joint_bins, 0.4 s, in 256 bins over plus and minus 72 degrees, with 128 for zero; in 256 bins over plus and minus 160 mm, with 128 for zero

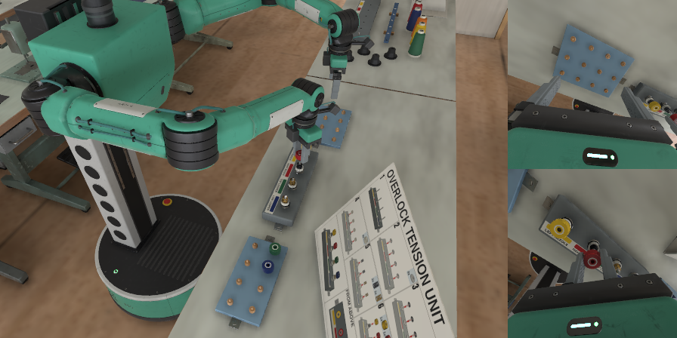R joints 97 8 -104 81 -82 79 -161, 609 50 100, 0 -1 -100, 79 -62 1, 27. L joints 99 54 -96 92 -85 91 -125, 627 347 168, 0 0 -100, 28 -96 0, 110. Torso joints 629. Base. Camera 799 -752 848, -28 66 -70, 93 37 -2

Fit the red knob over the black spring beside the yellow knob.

127 127 128 127 128 128 126 52 128 128 128 128 128 128 128 254 128 128 128 128
